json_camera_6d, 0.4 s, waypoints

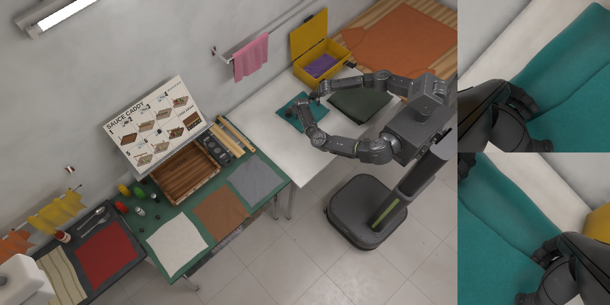R 548 -314 2154, 25 61 75, -59 -52 62, 40, tips 12 13 104, 18 65 106, 4 65 106, -11 66 102, -23 67 92. L 407 -224 2121, 25 62 74, 59 51 -62, 39, tips 13 -13 104, 18 -65 105, 3 -65 105, -11 -65 102, -23 -68 92. Base. Camera 1821, -10 -48 -87
{"right": {"position": [0.548, -0.314, 2.154], "rotation": [-0.768, 0.597, -0.233, -0.590, -0.516, 0.622], "gripper": 0.040, "thumb": [0.012, 0.013, 0.104], "index": [0.018, 0.065, 0.106], "middle": [0.004, 0.065, 0.106], "ring": [-0.011, 0.066, 0.102], "little": [-0.023, 0.067, 0.092]}, "left": {"position": [0.407, -0.224, 2.121], "rotation": [0.769, -0.594, 0.236, 0.589, 0.514, -0.624], "gripper": 0.039, "thumb": [0.013, -0.013, 0.104], "index": [0.018, -0.065, 0.105], "middle": [0.003, -0.065, 0.105], "ring": [-0.011, -0.065, 0.102], "little": [-0.023, -0.068, 0.092]}, "base": [0.000, 0.000, 0.000]}

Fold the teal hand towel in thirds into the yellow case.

{"right": {"position": [0.592, -0.306, 2.030], "rotation": [-0.768, 0.596, -0.235, -0.638, -0.681, 0.359], "gripper": 0.040, "thumb": [0.012, 0.013, 0.104], "index": [0.018, 0.066, 0.106], "middle": [0.004, 0.065, 0.106], "ring": [-0.010, 0.065, 0.102], "little": [-0.023, 0.067, 0.092]}, "left": {"position": [0.464, -0.206, 1.990], "rotation": [0.766, -0.596, 0.241, 0.640, 0.677, -0.363], "gripper": 0.039, "thumb": [0.013, -0.013, 0.104], "index": [0.018, -0.065, 0.105], "middle": [0.003, -0.065, 0.105], "ring": [-0.011, -0.066, 0.102], "little": [-0.023, -0.068, 0.092]}, "base": [0.000, 0.000, 0.000]}
